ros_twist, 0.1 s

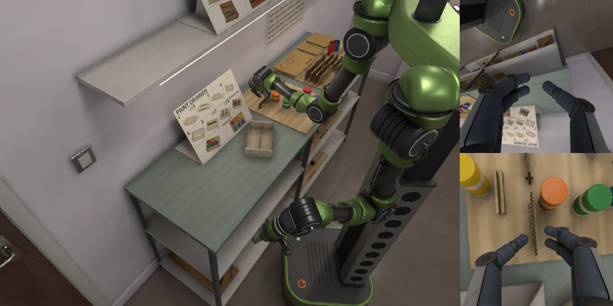R 405 -625 936, -30 -31 -90, -84 53 11, 26, tips 0 -22 145, 12 21 147, -12 21 147. L 395 300 1076, 15 -35 -92, 86 50 -5, 20, tips 0 19 145, 12 -18 147, -12 -18 147. Base. Camera 458 840 2062, 6 -67 -74, -100 -7 -2

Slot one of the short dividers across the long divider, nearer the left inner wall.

right_twist: {linear: {x: 0.003, y: -0.008, z: -0.078}, angular: {x: 0.00, y: 0.00, z: 0.00}}
right_gripper: {position: 0.016}
right_thumb: {thumb_x: 0.000, thumb_y: 0.000, thumb_z: 0.000}
right_index: {index_x: 0.000, index_y: 0.000, index_z: 0.000}
right_middle: {middle_x: 0.000, middle_y: 0.000, middle_z: 0.000}
left_twist: {linear: {x: 0.000, y: 0.000, z: 0.000}, angular: {x: 0.00, y: 0.00, z: 0.00}}
left_gripper: {position: 0.020}
left_thumb: {thumb_x: 0.000, thumb_y: 0.000, thumb_z: 0.000}
left_index: {index_x: 0.000, index_y: 0.000, index_z: 0.000}
left_middle: {middle_x: 0.000, middle_y: 0.000, middle_z: 0.000}
cmd_vel: {linear: {x: 0.000, y: 0.000}, angular: {z: 0.00}}
